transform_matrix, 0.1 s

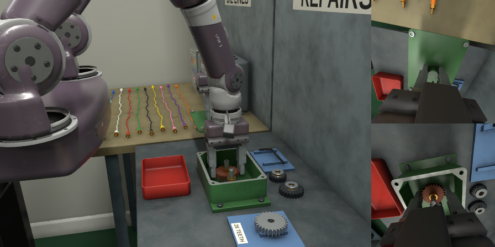R 408 29 31, -1 -1 -100, 100 2 -1, 59. L 425 239 100, -1 0 -100, 100 2 -1, 27. Base. Camera 239 -709 428, 10 93 -34, 99 -12 -6
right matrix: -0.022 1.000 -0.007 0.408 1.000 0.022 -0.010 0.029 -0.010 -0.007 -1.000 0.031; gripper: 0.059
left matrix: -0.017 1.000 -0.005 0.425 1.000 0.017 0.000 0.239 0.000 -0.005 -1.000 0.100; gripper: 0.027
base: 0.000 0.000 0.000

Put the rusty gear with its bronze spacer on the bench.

right matrix: -0.022 1.000 -0.007 0.409 1.000 0.022 -0.010 0.029 -0.010 -0.008 -1.000 0.059; gripper: 0.049
left matrix: -0.017 1.000 -0.003 0.425 1.000 0.017 0.000 0.239 0.000 -0.003 -1.000 0.101; gripper: 0.017
